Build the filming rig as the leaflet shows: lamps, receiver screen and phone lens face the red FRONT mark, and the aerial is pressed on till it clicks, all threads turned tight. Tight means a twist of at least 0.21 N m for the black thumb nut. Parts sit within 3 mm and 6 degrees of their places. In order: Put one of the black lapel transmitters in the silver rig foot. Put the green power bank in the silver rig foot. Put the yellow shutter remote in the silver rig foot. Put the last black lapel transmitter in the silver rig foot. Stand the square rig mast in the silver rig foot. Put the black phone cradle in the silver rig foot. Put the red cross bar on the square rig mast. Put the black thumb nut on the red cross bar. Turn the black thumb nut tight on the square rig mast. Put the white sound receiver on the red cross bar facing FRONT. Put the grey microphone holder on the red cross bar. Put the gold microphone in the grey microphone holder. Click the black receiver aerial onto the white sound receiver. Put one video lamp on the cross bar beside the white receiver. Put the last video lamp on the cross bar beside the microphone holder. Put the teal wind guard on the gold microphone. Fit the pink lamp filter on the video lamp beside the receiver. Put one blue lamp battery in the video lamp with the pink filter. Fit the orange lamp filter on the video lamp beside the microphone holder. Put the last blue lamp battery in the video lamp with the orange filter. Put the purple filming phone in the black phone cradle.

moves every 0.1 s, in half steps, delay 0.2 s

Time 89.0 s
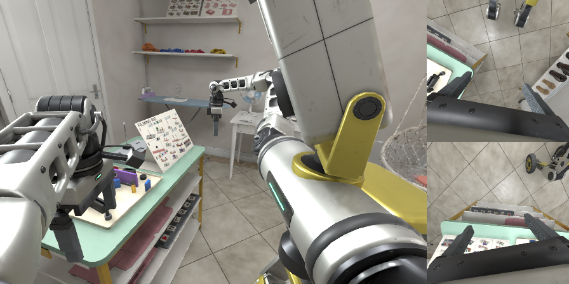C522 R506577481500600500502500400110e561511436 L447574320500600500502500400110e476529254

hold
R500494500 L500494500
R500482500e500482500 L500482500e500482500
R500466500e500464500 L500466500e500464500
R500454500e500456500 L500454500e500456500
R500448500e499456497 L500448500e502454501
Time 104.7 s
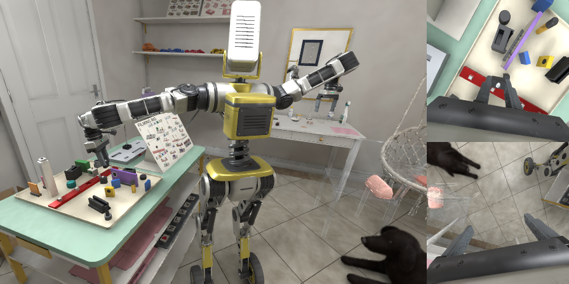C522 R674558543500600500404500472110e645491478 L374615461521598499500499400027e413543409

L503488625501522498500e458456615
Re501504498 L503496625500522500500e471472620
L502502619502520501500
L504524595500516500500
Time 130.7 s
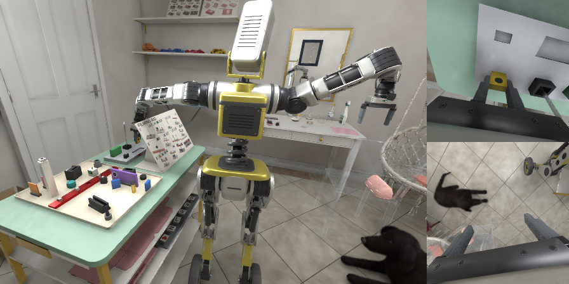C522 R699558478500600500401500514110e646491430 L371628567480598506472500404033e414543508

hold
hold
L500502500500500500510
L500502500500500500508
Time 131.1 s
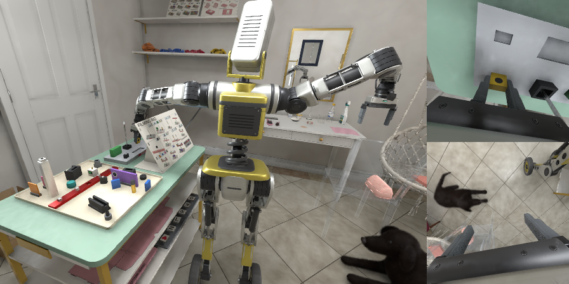C522 R699558478500600500401500514110e646491430 L371630567480598506472500404033e414544508

hold
hold
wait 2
L500488500
L500470500
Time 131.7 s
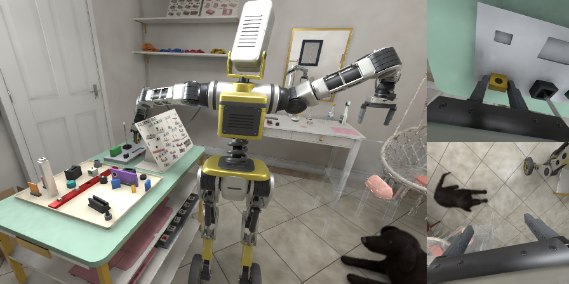C522 R699558478500600500401500514110e646491430 L371630567480598506472500404041e414544508

L499446497
L504424493500498500495
L512414475499496497500
L523414453499494495500
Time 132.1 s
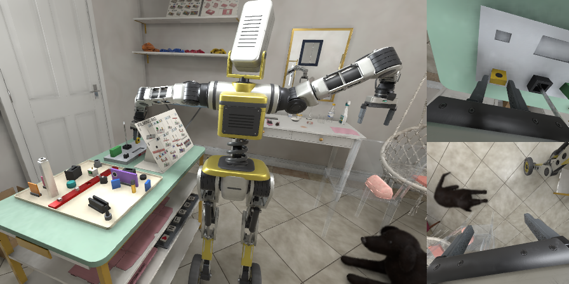C522 R699558478500600500401500514110e646491430 L371623567479598506472500404041e412540505

L535428428497490494500
L546446406496488491500
L545460392497486489500e484486384
L541468383496486486500e495494381
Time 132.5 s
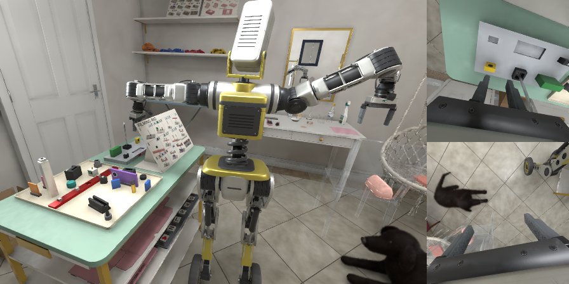C522 R699558478500600500401500514110e646491430 L376605557482598504477500403036e405532488

L531474379497486485500e507494386
L520480375497484485500e517492387
L509488373497484485500e526494392
L499490374499484486500e535494397
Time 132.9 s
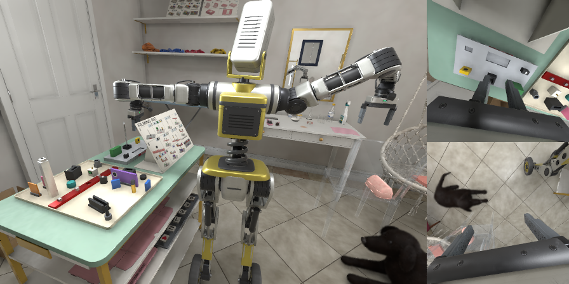C522 R699558478500600500401500514110e646491430 L384597532490599502487500401036e404529462

L488494375499484486500e540498405
Re501494503 L481498375499484486500e541498418
L480502377499484486500e544494429
L479500378498484487500e544496437
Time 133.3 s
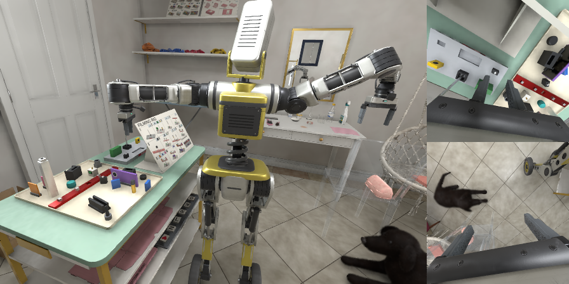C522 R699558478500600500401500514110e646490430 L384594504500600500500500400036e412528438

L477496377500486488500e540504447
L477502377501486487500e537502457
L480516384501484487500e531498467
L481526394502486489500e515472486
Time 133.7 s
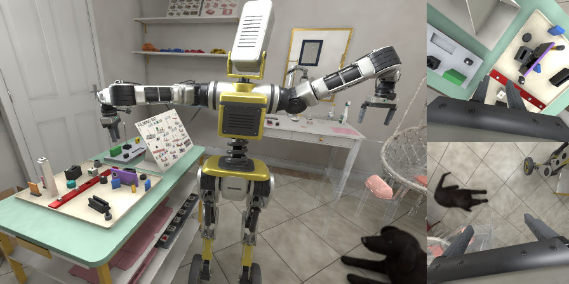C522 R699557478500600500401500514110e646490431 L379594477510599501511500401036e422528424

L483550414501490491500e503480499
L486572436499492495500e492500509
L492584463499494497500e483510518
L495586481e483524518
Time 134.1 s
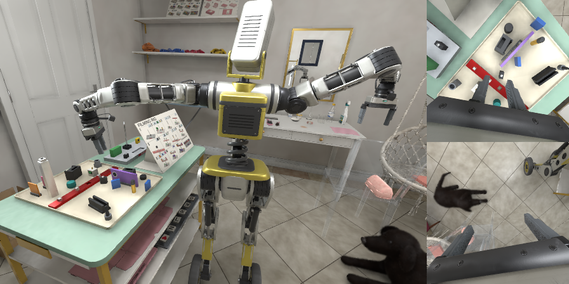C522 R699558478500600500401500514110e646491431 L375601453519598504522500402036e426526420

L498574492
L499556497
L500532500
L500512500
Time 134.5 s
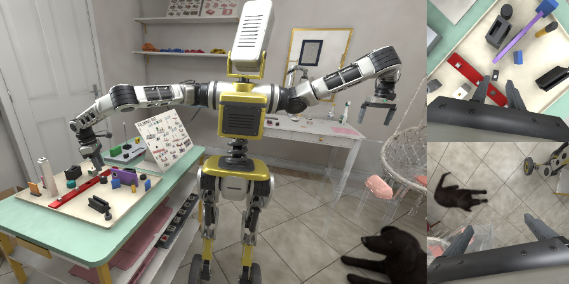C522 R699558478500600500401500514110e646490431 L373619448520598505524500403036e422531423

L500504500
hold
hold
hold
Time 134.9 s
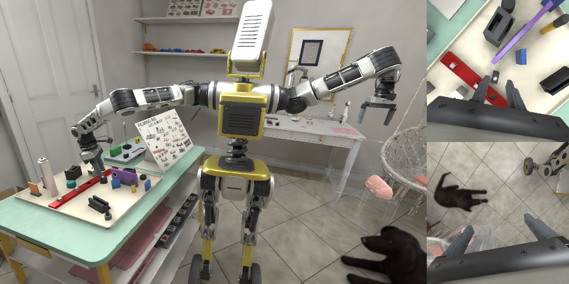C522 R699558478500600500401500514110e646490431 L373624448520598504524499403036e421534424

L500510504
L500524507
L499538506
L499544502
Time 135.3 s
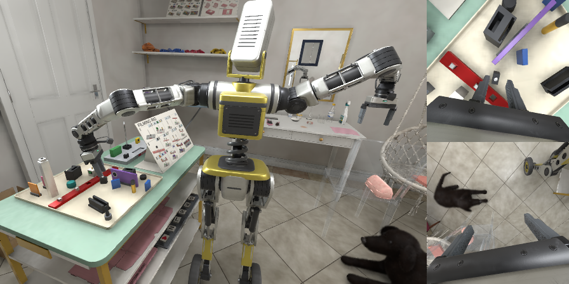C522 R699558478500600500401500514110e646490431 L373625448520598504524499403036e421534425

L500532500
L500516500
hold
hold
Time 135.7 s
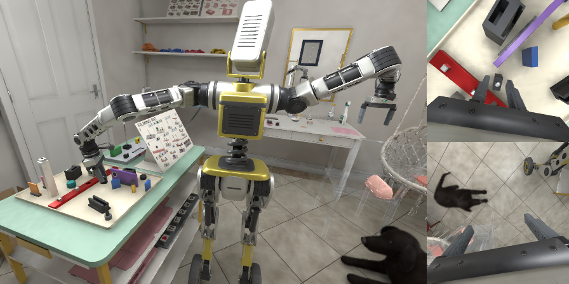C522 R699558478500600500401500514110e646490431 L373633449520598504524499403036e420540427

L500500500500500500464
hold
hold
hold
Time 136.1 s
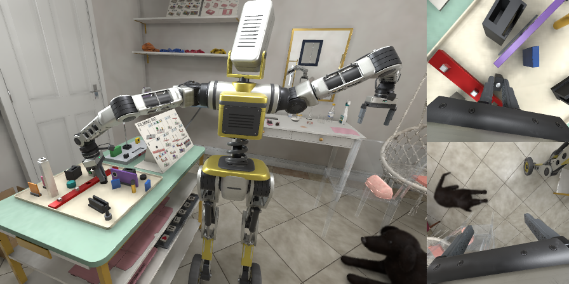C522 R699558478500600500401500514110e646490431 L373633449520598504524499403015e420540427

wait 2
L500486500
L500470504
L495450520500494500500
L487434541501490498500
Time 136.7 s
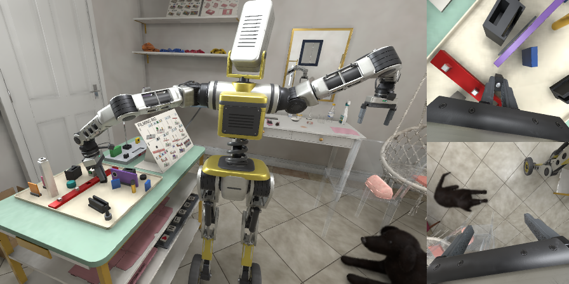C522 R699558478500600500401500514110e646490431 L373631449520598504524499403015e420539427

L478432573501484498500
L472438599500476500500e472476537
L474448612500472500500e469486545
L480454618502470501500
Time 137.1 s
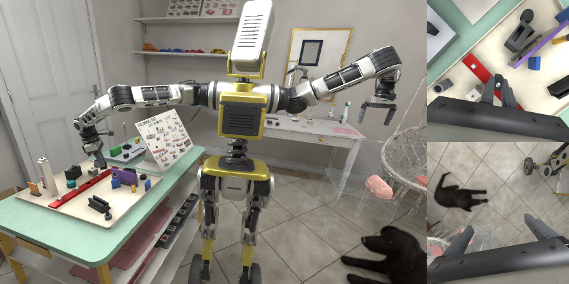C522 R699558478500600500401500514110e646490431 L370617461520598507534500406015e418531429

L492460620502470501500
L503468622500470500500
L513476624500468500500
L525484624502466501500e482498547
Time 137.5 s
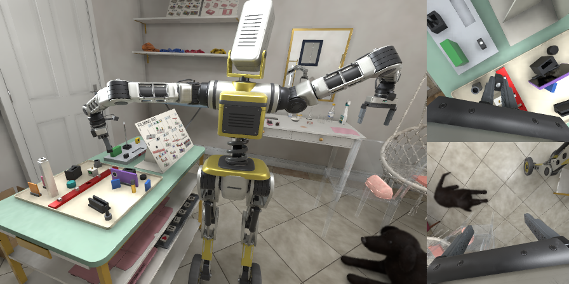C522 R699558478500600500401500514110e646490431 L367607488517598511554500416015e411527440

L534492620502466501500e483502548
L539496620500468500500e486504552
L541500619500468500500
L544500619502468501500
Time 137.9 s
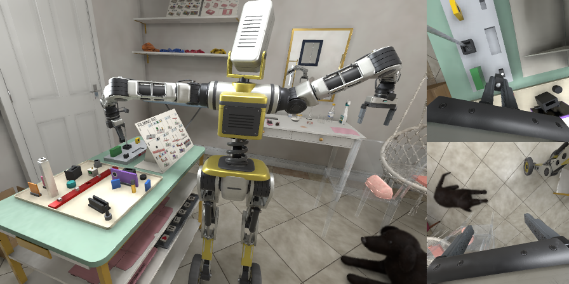C522 R699558478500600500401500514110e646491431 L373604515514598515574500432015e407526451

L545500617502466501500
L545502617500466500500
L541514612500468500500
L537528603500472500500
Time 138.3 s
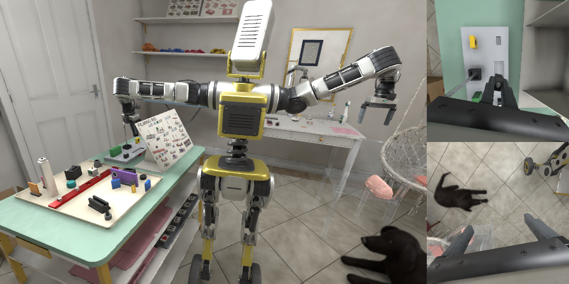C522 R699558478500600500401500514110e646490431 L383604541510598518588500453015e404527466

L530552580502478501500
L521572554502486501500
L510572527502492501500
L502556508
